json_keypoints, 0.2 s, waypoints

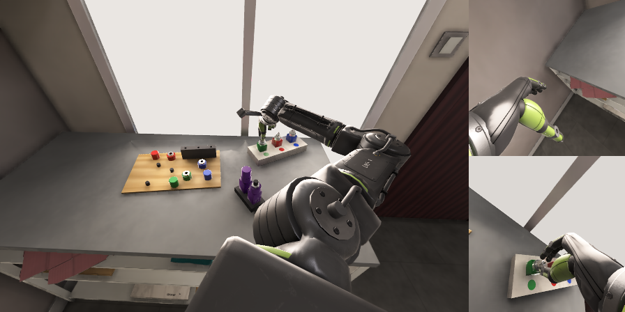R 257 -714 112, 0 -9 -100, 42 -90 8, 13, tips 15 32 124, 24 59 126, 7 62 125, -10 41 60, -21 41 53. L 580 111 232, 0 0 -100, -100 0 0, 96, tips 15 12 123, 21 -106 124, 4 -106 125, -13 -107 122, -28 -104 102. Base. Head -63 41. Camera 60 -78 574, 35 -67 -66, -89 -46 0
{"right": {"points": [256.1, -702.7, 231.1, 249.7, -698.7, 110.2, 263.7, -728.5, 113.0], "thumb": [15.3, 32.4, 124.5], "index": [24.3, 59.3, 125.6], "middle": [6.7, 61.7, 125.3], "ring": [-9.5, 40.6, 59.9], "little": [-21.2, 40.6, 53.4]}, "left": {"points": [579.9, 110.4, 351.5, 521.7, 110.6, 231.6, 637.7, 110.6, 231.4], "thumb": [15.0, 12.0, 123.1], "index": [21.1, -105.6, 124.2], "middle": [4.0, -106.2, 125.3], "ring": [-12.6, -106.9, 121.5], "little": [-28.2, -104.4, 102.2]}, "base": [0.0, 0.0, 0.000], "head": [-1.091, 0.720]}

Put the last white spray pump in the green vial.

{"right": {"points": [274.0, -679.3, 235.6, 258.6, -659.5, 113.4, 291.4, -719.6, 118.8], "thumb": [15.3, 14.8, 124.4], "index": [24.3, 79.0, 125.6], "middle": [6.6, 78.2, 124.8], "ring": [-9.5, 40.6, 63.5], "little": [-21.2, 39.2, 55.9]}, "left": {"points": [579.7, 110.7, 351.5, 521.6, 110.8, 231.6, 637.6, 110.8, 231.4]}, "head": [-1.090, 0.719]}
